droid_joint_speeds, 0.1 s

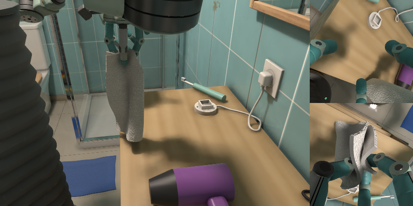R joints 50 74 -46 138 133 -124 62, 303 -333 1070, -5 5 -100, 75 67 0, 7, tips 0 -8 146, 10 6 147, -9 12 146. L joints 58 -1 -66 97 73 -91 -136, 476 -217 1056, 27 -59 -77, 31 -70 64, 75, tips 0 46 147, 40 -23 147, -40 -23 147. Torso joints 495. Camera -109 -752 1288, 67 53 -51, 61 -79 -2

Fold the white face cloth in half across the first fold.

[0.00, 0.00, 0.00, 0.00, 0.00, 0.00, 0.00, 0.71, 0.000, 0.000, 0.000, 0.000, 0.000, 0.000, 0.000, 0.000, 0.000, 0.00, 0.00, 0.00, 0.00, 0.00, 0.00, 0.00, 0.47, 0.000, 0.000, 0.000, 0.000, 0.000, 0.000, 0.000, 0.000, 0.000, 0.000]
